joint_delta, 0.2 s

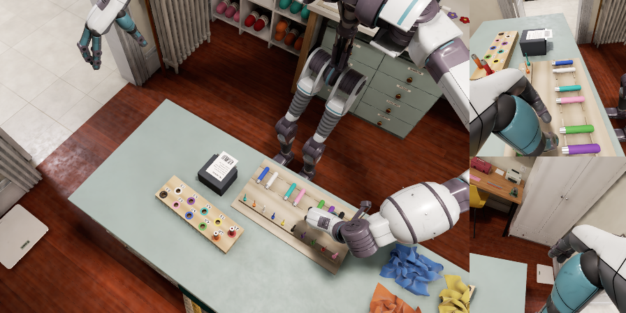R joints 95 46 -49 97 57 -104 47, 750 -291 586, 0 0 -100, 98 -20 0, 119, tips 21 -13 152, 30 130 154, 6 130 155. L joints 86 69 -98 93 120 -64 -47, 532 381 122, -42 -1 -91, -38 91 17, 8, tips 22 -38 154, 23 -78 155, 9 -54 93. Torso joints 550. Base. Camera 1027 415 1242, -35 -33 -87, -70 72 1

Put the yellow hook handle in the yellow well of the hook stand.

R501500500501500499500500t500500500m500500500 L470497489420596411355499t500500500i499500500m500500499 B500500500
